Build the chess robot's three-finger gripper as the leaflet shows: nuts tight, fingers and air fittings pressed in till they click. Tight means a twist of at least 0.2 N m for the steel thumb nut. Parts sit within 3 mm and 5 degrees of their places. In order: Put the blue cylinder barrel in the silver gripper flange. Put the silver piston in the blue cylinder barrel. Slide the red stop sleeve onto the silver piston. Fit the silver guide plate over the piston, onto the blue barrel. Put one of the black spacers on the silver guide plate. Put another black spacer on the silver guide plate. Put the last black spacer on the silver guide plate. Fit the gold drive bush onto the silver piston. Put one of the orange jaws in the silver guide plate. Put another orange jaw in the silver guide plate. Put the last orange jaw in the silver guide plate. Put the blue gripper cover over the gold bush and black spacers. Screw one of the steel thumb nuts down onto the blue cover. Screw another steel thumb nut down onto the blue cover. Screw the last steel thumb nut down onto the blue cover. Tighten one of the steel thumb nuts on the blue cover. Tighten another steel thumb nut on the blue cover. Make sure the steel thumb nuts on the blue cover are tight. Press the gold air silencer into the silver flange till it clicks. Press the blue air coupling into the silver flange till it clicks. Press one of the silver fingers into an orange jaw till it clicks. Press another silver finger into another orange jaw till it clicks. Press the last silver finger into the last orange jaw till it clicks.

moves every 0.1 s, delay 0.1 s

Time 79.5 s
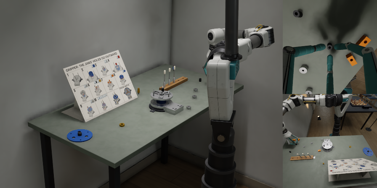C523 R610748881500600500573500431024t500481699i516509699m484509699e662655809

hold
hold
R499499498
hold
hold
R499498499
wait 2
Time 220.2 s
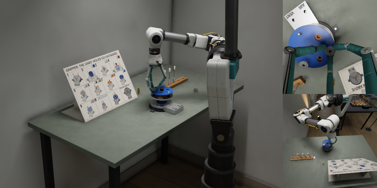C523 R519729806500600499403500522019t500484698i514507698m487508698e602673831

R500500499500554500500m514493495
R500500499500562500500i482493494
R500500499500567500500
R500500499500568500500
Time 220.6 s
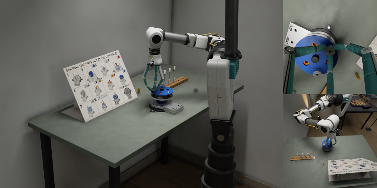C523 R519729806500600499434500575019t500484698i514507698m487509698e602674831

R500500499500569500500
R501500499500569499500
R501500499500570499500
R501500499501570499500
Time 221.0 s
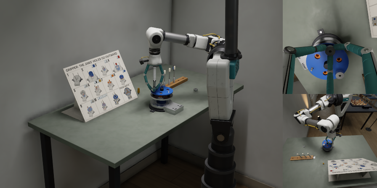C523 R519730805500600499509501600019t500484698i514507698m487509698e602674830

R501500499501569500500
R501500499501569500500i482494494m513492495
R501500499500569500500
R501500499500570500500
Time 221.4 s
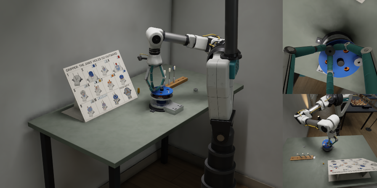C523 R518730805500600500578500562019t500484698i514508698m487508698e602675830

R501499499500570500500
R501499499500569499500
R501500499500569499500i483492494m515494495
R501500498500569499500
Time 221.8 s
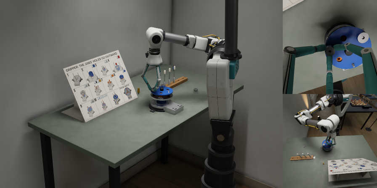C523 R518730806500600500599500485018t500484698i513508698m486507698e602676830

R501499498500569500500
R501499498500569500500
R501499499500568500500
R501499498500568499500
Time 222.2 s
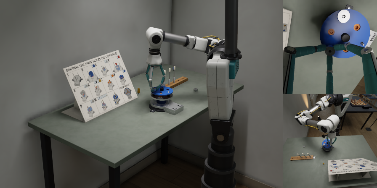C523 R518730806500600499557500418018t500484698i513508698m486507698e602677830

R501499498500568499500
R501499498500569500500
R501499498500569500500
R501499498500569500500
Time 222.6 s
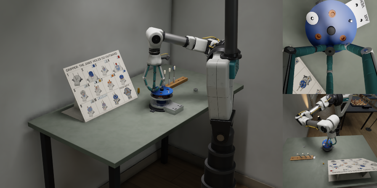C523 R518730806500600500480500402019t500484698i513508698m486507698e601679829

R500499498500569499500i484492494m516495495
R500499498500565499500
R500499498500546500500
R500499498500524500500
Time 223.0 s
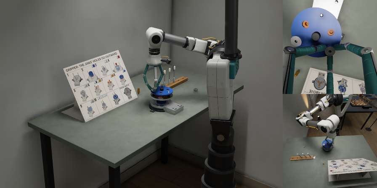C523 R519730806500600499416500446019t500484698i514508698m486508698e601680829

hold
hold
Ri483493494m515492495
hold
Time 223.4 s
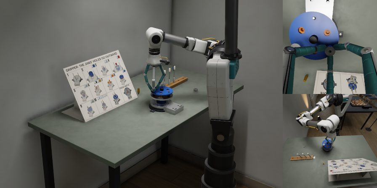C523 R519730806500600499410500457019t500484698i514507698m487509699e601681829

R500499499500494500500t500505498i491497497m508496497
R500499499500483500500t500501500i500499500m500501500
R500499499500467500500t500499500i501500500m500501500
R500499498500452501500t500498500i502500500m499502500
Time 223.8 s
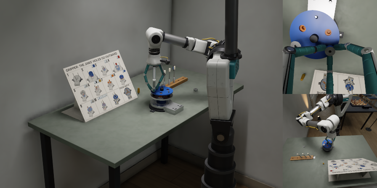C523 R519730806501600499415500447021t500483698i514508699m485508699e600681829

R500499498500441501500t500498500i502500500m499502500
R501499499500436501500t500497500i502501500m498502500
R501499499500434500500i502501500
R500499499500433500500t500498500i502502500m498501500
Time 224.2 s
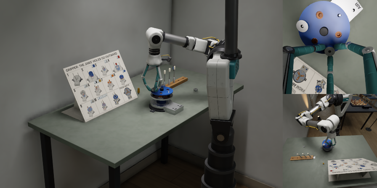C523 R518730806500600499467499406026t500480698i517509699m483511699e601679829

R500498498500433500500t500498500i503502500m498501500
R501498499500433501500t500498501m497501501
R501498499500434501500t500498501
R501499499500434501500i501501501
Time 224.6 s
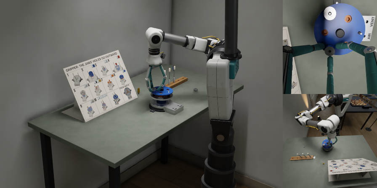C523 R518730806500600499544499410033t500477699i520511699m480512699e601678830

R500499499500433501500t500499500
R500499499500433500500
R500498499500433500500
R501499498500434500500
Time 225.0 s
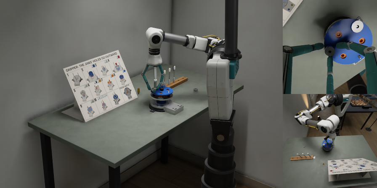C523 R518730806500600499595500468035t500476699i521512700m480512700e601677830

R501499498500434501500
R501499499500433501500
R500498499500433501500
R500498498500433500500
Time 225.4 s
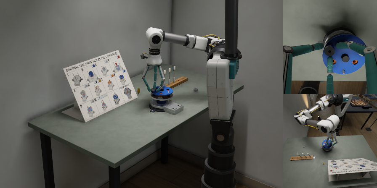C523 R519730806500600500589500545035t500476699i521512700m480512700e602676830

R500498498500434500500
R501499498500433500500
R501499499500433500500
R501499499500433501500
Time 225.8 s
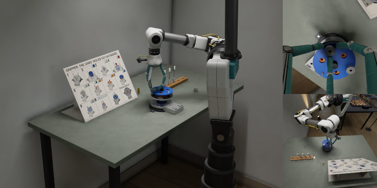C523 R518730806500600500531500595035t500476699i521512700m480512700e601675830

R500498499500434500500
R500498499500434500500
R500498499500433500500
R501499498500433500500
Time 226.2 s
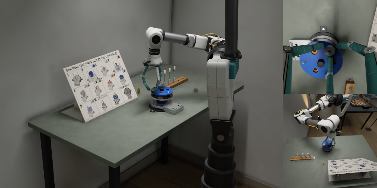C523 R518730806500600500454500589035t500476699i521512700m480512700e602674830

R501499498500433500500
R501499498500434500500
R500499499500445500500
R501499499500466500500
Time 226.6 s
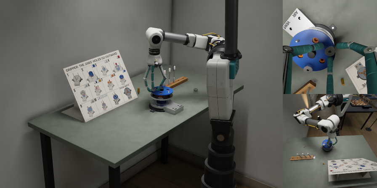C523 R518730805500600500405500531035t500476699i521512700m480512700e602674831

hold
hold
R500498499
hold
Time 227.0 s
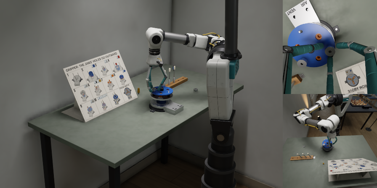C523 R519730806500600500401500510035t500476699i521512700m480512700e602673831

Rt500502500i497498500m503498500
R500499499500501500500t500508500i492495500m505497500
R501499498500502500500t500510501i495497500m505497500
R501499498500504500500t500504501i495497500m505497500
R501499498500506500500t500501500i498499500m501499500
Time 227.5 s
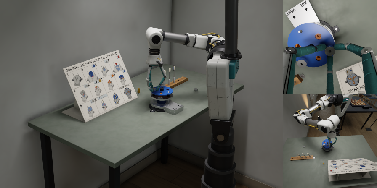C523 R518730806500600500401500512022t500484700i515509700m484510700e602673831

R500499499500511500500t500506497i492495497m507495497
R500499499500517500500t500512495i486491494m514492494
R500498499500528500500t500515494i482489492m518489492
R500498498500540500500t500514495m516490493
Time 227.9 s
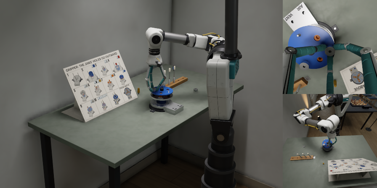C523 R519730806500600500403500526019t500484699i514507699m486509699e602673831

R500498498500553500500i481491493
R500498498501561500500
R500498499501566500500m516491494
R500498499500568500500
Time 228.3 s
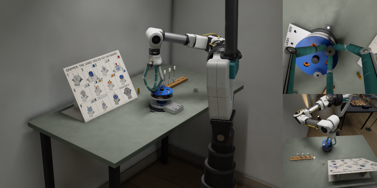C523 R519730806500600500437500577018t500485699i514508699m486508699e602674831

R500498499500568500500
R500498499500568500500
R500498499500568500500
R500498499500569500500
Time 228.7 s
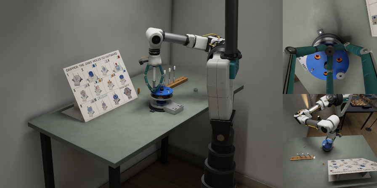C523 R518730806500600499512501599018t500485699i514508699m486508699e602675830

R501498499501569500500
R501498499501568500500
R501498499500568500500
R501498499500568500500
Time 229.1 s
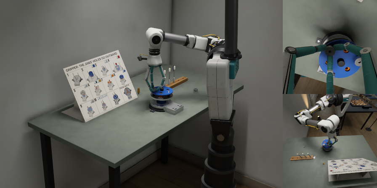C523 R518730806500600500580500560018t500485699i514508699m486508699e602676830

R501497499500568500500
R501498499500568499500
R501498499500568499500i483489493
R501498499500569500500
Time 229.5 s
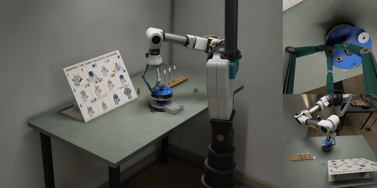C523 R518730806500600500599500484018t500485699i514508699m486508699e602676830

R501497499501569500500
R501497499501569500500
R501497499500568499500
R501497499500568500500
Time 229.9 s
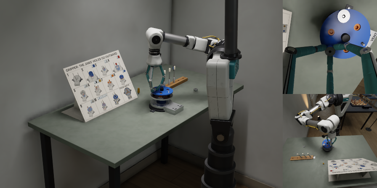C523 R518730806500600500556500417018t500485699i514507699m486508699e601678830

R501497498500568500500
R501497498500568500500
R501497498500568500500t500513496i482490493
R501497498500568500500
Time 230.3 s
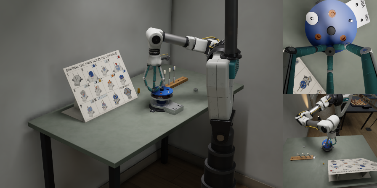C523 R518730806500600500479500402018t500485699i514507699m486508699e601679829

R501497498500568500500
R501498498500565500500
R500497498500546500500
R500497498500525500500
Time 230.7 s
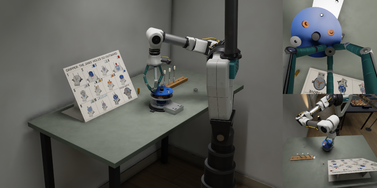C523 R519730806500600500416500445018t500485699i514507699m486508699e601680829

hold
hold
hold
hold
R500497498500488500500t500507498i490495497m508495497
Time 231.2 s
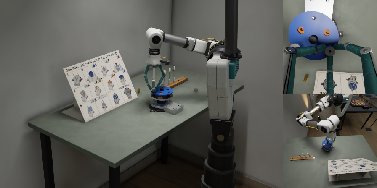C523 R518730806500600500410500457018t500485699i514507699m486508699e601681829

R500497498500476500500t500501500i500500501m500500501
R501497498500458500500t500499500i501500500m499501500
R501498499501446500500t500499500i502500500
R501499499501438500500t500498499i502500499m499501499
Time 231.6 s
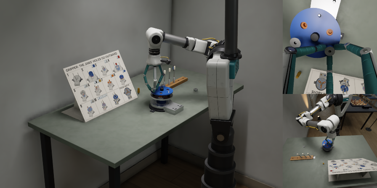C523 R518730806500600499422500437022t500483699i515509700m484509700e601680829

R500499499500435500500t500498500i502501500m498502500
R500499499500433500500t500494500i505503500m495503500
R500498499500433500500i504503500
R501499498500433500500t500497500
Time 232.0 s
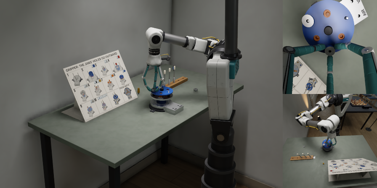C523 R518730806500600500486500401028t500480699i518510700m482511699e601679829

R501499498500434500500
R501499498500434500500
R501498499500433500500
R501498499500433500500
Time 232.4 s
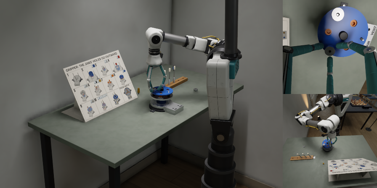C523 R518730806500600500561500420034t500476699i521512700m480512699e601678830

R500498499500433501500
R500499499500434501500
R501499499500433500500
R501499498500433500500
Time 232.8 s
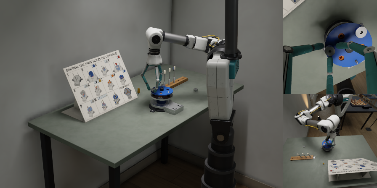C523 R518730806500600500599500487034t500476699i521512700m480512699e601676830

R500498498500433500500
R500498499500434500500
R500498499500434500500
R501499499500434500500
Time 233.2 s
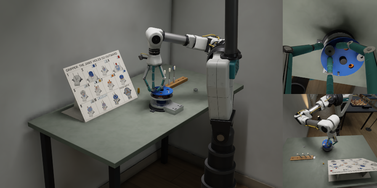C523 R518730806500600500579500562034t500476699i521512700m480512699e601675830

R501499498499433500500
R501499498500433500500
R500498499500433500500
R500498499500433500500
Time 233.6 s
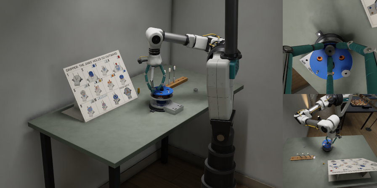C523 R519730806500600500512500599034t500476699i521512700m480512699e602675830

R501498499500433500500
R501499498500434500500
R501499499500434500500
R500499499500434500500
